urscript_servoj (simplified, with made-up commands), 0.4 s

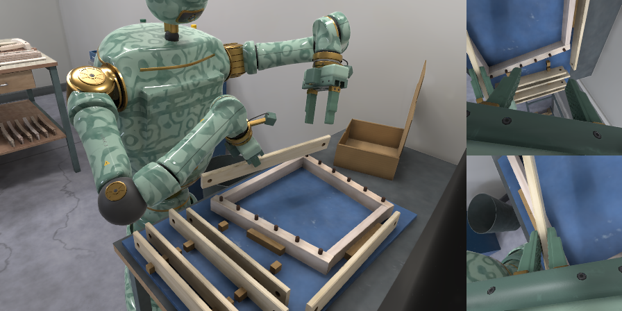R joints 74 22 -66 123 -133 95 -4, 370 51 145, -5 57 -82, 92 -30 -26, 11. L joints 113 45 -78 109 -108 95 -76, 508 118 289, 23 -39 -89, 87 -33 37, 64. Torso joints 255. Base. Camera 867 -571 605, -59 64 -49, 72 69 2
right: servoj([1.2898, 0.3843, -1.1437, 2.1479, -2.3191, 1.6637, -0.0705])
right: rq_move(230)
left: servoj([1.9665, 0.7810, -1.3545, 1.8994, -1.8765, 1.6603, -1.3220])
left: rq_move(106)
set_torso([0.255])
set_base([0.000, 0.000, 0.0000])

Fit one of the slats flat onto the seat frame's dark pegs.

right: servoj([1.1947, 0.4769, -0.9540, 2.0293, -2.1734, 1.6453, -0.0762])
right: rq_move(255)
left: servoj([1.8960, 0.8199, -1.3448, 2.0345, -1.9711, 1.4957, -1.3373])
set_base([0.000, 0.000, -0.0001])
